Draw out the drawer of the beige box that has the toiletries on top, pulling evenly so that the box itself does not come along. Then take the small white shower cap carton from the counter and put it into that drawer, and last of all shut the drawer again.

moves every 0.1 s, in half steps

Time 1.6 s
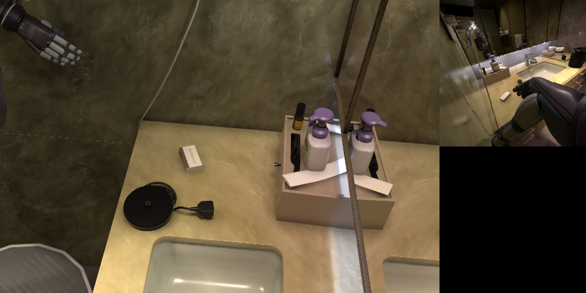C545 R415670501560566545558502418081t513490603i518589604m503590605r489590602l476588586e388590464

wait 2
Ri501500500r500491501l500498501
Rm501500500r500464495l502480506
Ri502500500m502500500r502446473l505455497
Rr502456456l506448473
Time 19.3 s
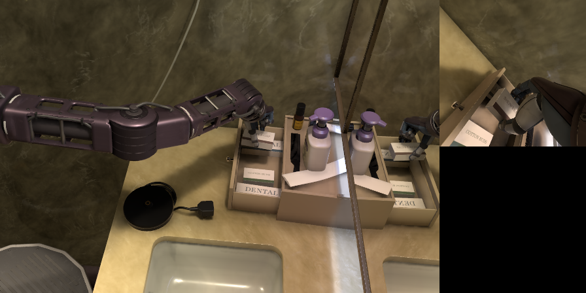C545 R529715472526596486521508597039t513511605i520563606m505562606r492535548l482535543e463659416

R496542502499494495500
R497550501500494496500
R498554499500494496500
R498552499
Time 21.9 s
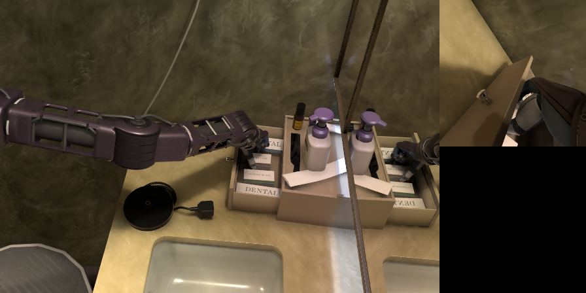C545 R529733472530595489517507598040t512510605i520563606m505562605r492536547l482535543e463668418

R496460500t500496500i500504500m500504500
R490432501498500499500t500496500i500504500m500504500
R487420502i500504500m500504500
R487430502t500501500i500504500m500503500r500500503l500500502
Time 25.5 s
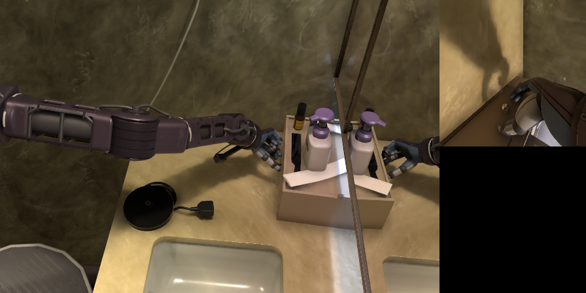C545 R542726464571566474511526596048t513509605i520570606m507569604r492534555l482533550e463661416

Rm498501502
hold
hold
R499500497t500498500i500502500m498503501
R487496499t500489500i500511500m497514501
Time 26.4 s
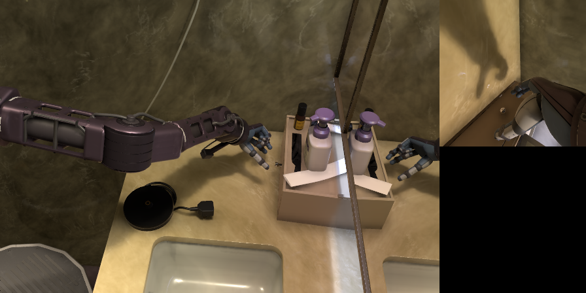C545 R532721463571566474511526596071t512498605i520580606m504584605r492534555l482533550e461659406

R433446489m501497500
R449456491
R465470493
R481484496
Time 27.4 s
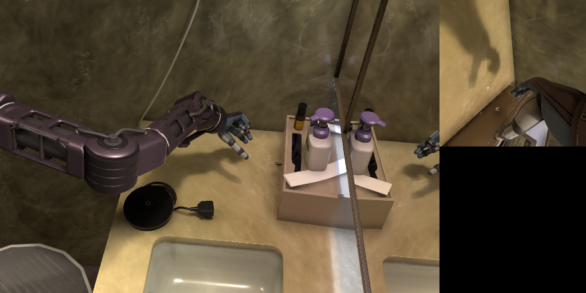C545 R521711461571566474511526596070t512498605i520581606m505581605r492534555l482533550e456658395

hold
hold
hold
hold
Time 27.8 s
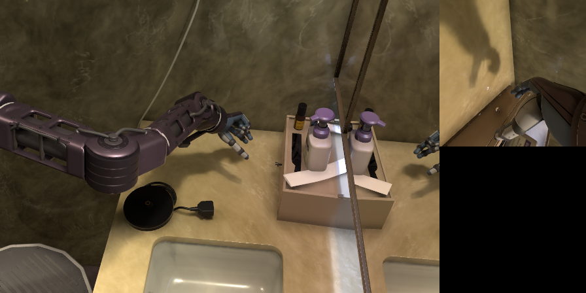C545 R521712461571566474511526596070t512498605i520581606m505581605r492534555l482533550e456658395

hold
hold
hold
hold
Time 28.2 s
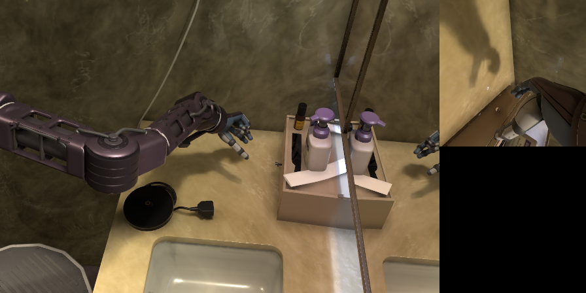C545 R521712461571566474511526596070t512498605i520581606m505581605r492534555l482533550e456658395

done
